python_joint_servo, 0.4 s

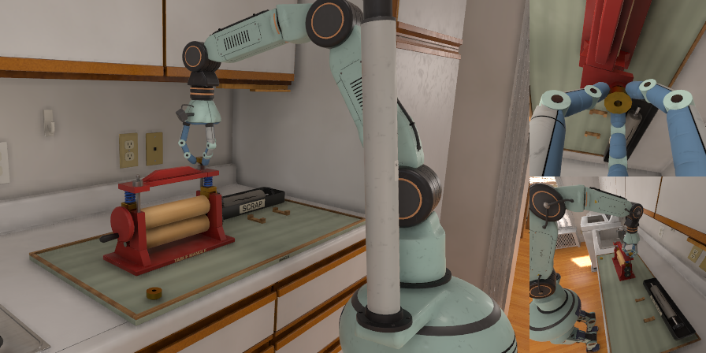R joints -11 16 85 -1 72 25, 489 97 225, 0 0 -100, 97 -23 0, 22, tips 0 -19 147, 17 9 146, -17 10 147. Torso joints 292. Base. Camera -379 868 426, 63 -75 -21, -76 -65 4
arm.servo_j([-0.199, 0.278, 1.486, -0.021, 1.264, 0.437])
arm.gripper.move(0.022)
arm.move_thumb(0.000, -0.019, 0.147)
arm.move_index(0.017, 0.009, 0.146)
arm.move_middle(-0.017, 0.010, 0.147)
torso.move(0.292)
base.move(0.000, 0.000, 0.000)

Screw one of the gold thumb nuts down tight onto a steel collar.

arm.servo_j([-0.195, 0.280, 1.482, -0.018, 1.271, 1.346])
arm.gripper.move(0.007)
arm.move_thumb(0.000, -0.003, 0.140)
arm.move_index(-0.002, 0.003, 0.136)
arm.move_middle(0.000, -0.004, 0.137)
